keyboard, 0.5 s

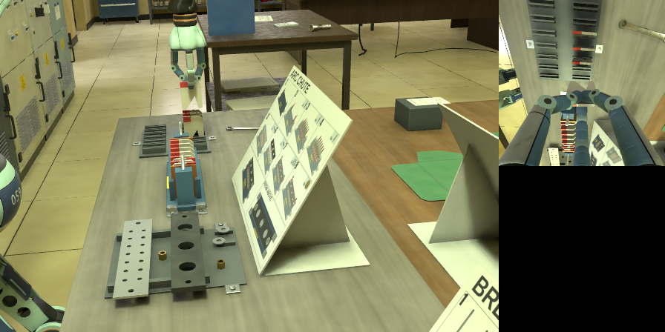R -165 348 1469, 1 100 1, 95 -1 -32, 0, tips 0 -7 145, 5 2 145, -10 6 146. Base. Camera 530, -1 37 93, 100 3 0

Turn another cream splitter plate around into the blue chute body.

> d1 r21 s62 k1 q39 z12
